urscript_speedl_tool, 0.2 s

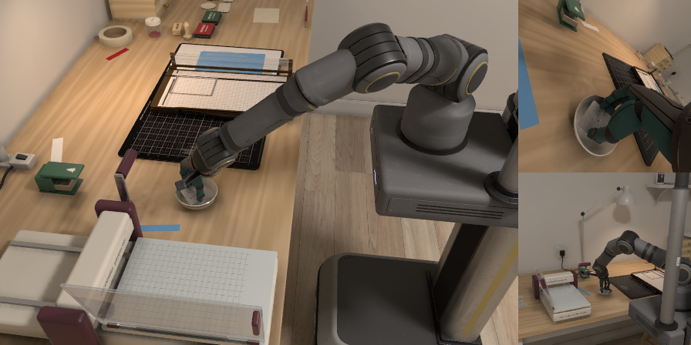R -144 740 741, -1 100 -1, -52 1 85, 41, tips 13 13 104, 18 65 105, 3 67 105. Camera 770, 0 68 73, 100 0 0

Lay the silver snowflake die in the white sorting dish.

speedl(in_tool([0.000, -0.002, 0.002, 0.00, 0.00, 0.00]), a=5)
rq_move(119)
set_thumb([0.000, -0.026, 0.001])
set_index([0.000, 0.024, 0.002])
set_middle([0.000, 0.014, 0.003])
